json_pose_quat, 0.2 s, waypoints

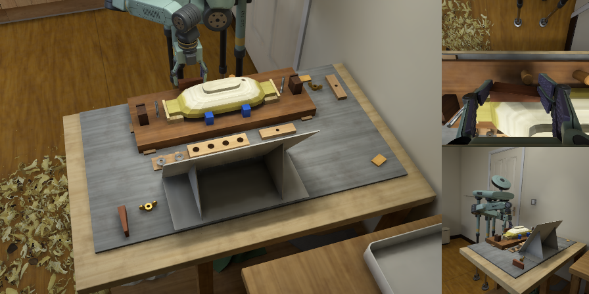R 475 -169 115, 0 -1 -100, 0 100 -1, 84. Base. Camera 1582 -384 1120, -61 18 -78, 28 96 1
{"arm": {"position": [0.475, -0.169, 0.115], "rotation": [0.001, 0.000, 1.000, -0.005], "gripper": 0.084}, "base": [0.000, 0.000, 0.000]}

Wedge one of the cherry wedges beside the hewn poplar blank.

{"arm": {"position": [0.475, -0.169, 0.102], "gripper": 0.073}}
